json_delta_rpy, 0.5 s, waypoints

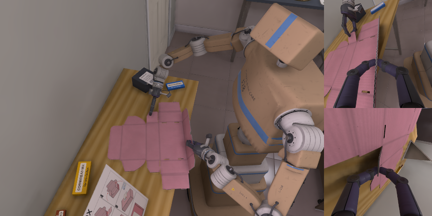R 518 -165 28, 28 76 -59, 0 62 79, 0, tips 0 -5 144, 0 8 145. L 318 48 52, 29 -77 -56, -92 -6 -38, 0, tips 0 3 143, 0 -9 145. Base. Camera 505 668 1067, -4 -64 -77, -100 5 1

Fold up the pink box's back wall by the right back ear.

{"right": {"position": {"x": 0.1, "y": -0.4, "z": -0.2}, "rotation": {"roll": -0.1, "pitch": 0.1, "yaw": -0.1}, "thumb": {"thumb_x": 0.0, "thumb_y": 26.6, "thumb_z": -18.4}, "index": {"index_x": 0.0, "index_y": -41.3, "index_z": -31.5}}, "left": {"position": {"x": -0.3, "y": 0.0, "z": -0.9}, "rotation": {"roll": 0.1, "pitch": 0.2, "yaw": 0.0}, "grip": 0.02, "thumb": {"thumb_x": 0.0, "thumb_y": 4.7, "thumb_z": 0.3}, "index": {"index_x": 0.0, "index_y": -4.3, "index_z": 0.4}}, "base": {"forward": 0.2, "left": 0.4, "turn_left": 0.0}}
